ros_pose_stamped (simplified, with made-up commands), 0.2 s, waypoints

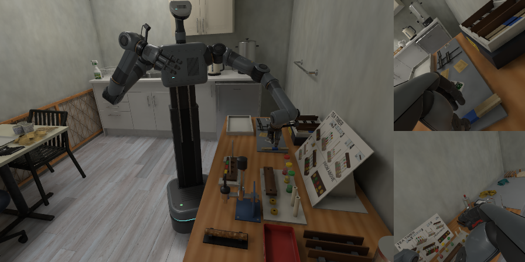R 513 -100 548, -6 83 -55, 100 6 -2, 96, tips 17 -13 122, 29 106 123, 6 107 125, -18 107 121. L 465 433 53, 1 0 -100, 95 -33 1, 25, tips 17 -26 124, 25 -67 125, 6 -68 124, -13 -40 66. Base. Camera 1488 -211 662, -90 17 -41, 21 98 -6
right_pose: {position: {x: 0.5128, y: -0.1004, z: 0.5476}, orientation: {x: -0.608, y: -0.638, z: -0.318, w: 0.351}}
right_gripper: {position: 0.0960}
right_thumb: {thumb_x: 0.0168, thumb_y: -0.0127, thumb_z: 0.1219}
right_index: {index_x: 0.0291, index_y: 0.1060, index_z: 0.1235}
right_middle: {middle_x: 0.0056, middle_y: 0.1070, middle_z: 0.1246}
right_ring: {ring_x: -0.0180, ring_y: 0.1068, ring_z: 0.1211}
left_pose: {position: {x: 0.4649, y: 0.4331, z: 0.0527}, orientation: {x: 0.815, y: 0.580, z: 0.003, w: 0.001}}
left_gripper: {position: 0.0247}
left_thumb: {thumb_x: 0.0172, thumb_y: -0.0263, thumb_z: 0.1236}
left_index: {index_x: 0.0254, index_y: -0.0674, index_z: 0.1246}
left_middle: {middle_x: 0.0056, middle_y: -0.0675, middle_z: 0.1244}
left_ring: {ring_x: -0.0131, ring_y: -0.0401, ring_z: 0.0664}
base: {forward: 0.0000, left: 0.0000, turn_left: 0.000}

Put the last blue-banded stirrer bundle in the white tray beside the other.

right_pose: {position: {x: 0.5132, y: -0.1006, z: 0.5475}, orientation: {x: -0.608, y: -0.637, z: -0.317, w: 0.351}}
left_pose: {position: {x: 0.4669, y: 0.4330, z: 0.0320}, orientation: {x: 0.815, y: 0.580, z: 0.004, w: 0.001}}
left_gripper: {position: 0.0249}
left_thumb: {thumb_x: 0.0173, thumb_y: -0.0262, thumb_z: 0.1236}
left_index: {index_x: 0.0253, index_y: -0.0672, index_z: 0.1245}
left_middle: {middle_x: 0.0056, middle_y: -0.0680, middle_z: 0.1244}
left_ring: {ring_x: -0.0132, ring_y: -0.0400, ring_z: 0.0663}
